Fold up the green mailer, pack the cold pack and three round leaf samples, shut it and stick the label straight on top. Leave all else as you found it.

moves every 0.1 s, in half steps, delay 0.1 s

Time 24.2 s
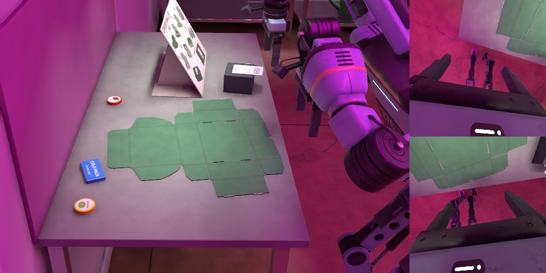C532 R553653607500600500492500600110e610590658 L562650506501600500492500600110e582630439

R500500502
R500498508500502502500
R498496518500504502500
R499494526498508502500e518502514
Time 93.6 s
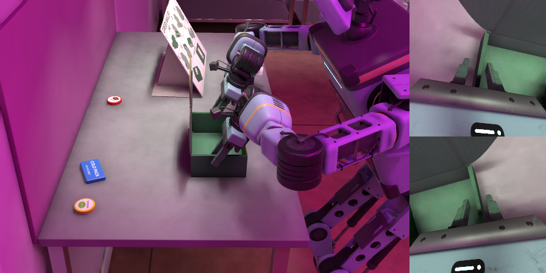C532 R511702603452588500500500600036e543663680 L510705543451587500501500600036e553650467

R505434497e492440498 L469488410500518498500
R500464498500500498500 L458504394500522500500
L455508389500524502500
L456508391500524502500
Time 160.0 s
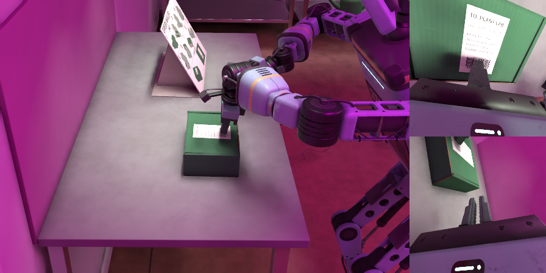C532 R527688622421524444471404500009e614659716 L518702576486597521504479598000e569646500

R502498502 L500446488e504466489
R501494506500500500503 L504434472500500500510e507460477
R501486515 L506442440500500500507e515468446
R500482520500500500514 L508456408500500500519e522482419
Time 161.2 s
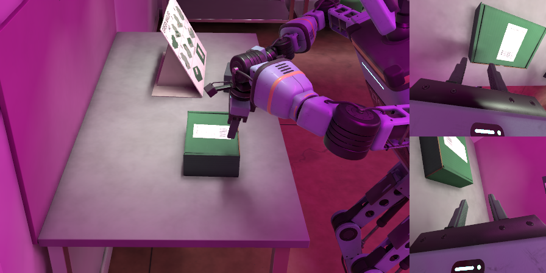C532 R528682629421524444471404500045e621654718 L521680543486597521504479598045e579635473

hold
hold
hold
hold
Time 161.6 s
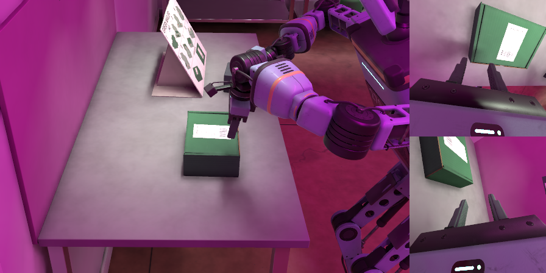C532 R528682629421524444471404500045e621654718 L521680543486597521504479598045e579635473

hold
hold
hold
hold
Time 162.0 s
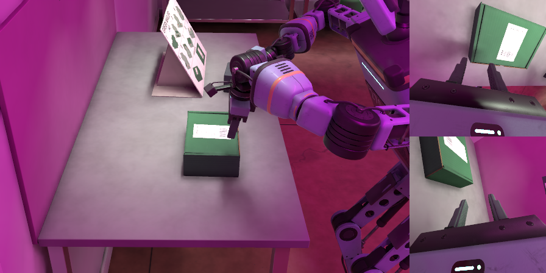C532 R528682629421524444471404500045e621654718 L521680543486597521504479598045e579635473

done
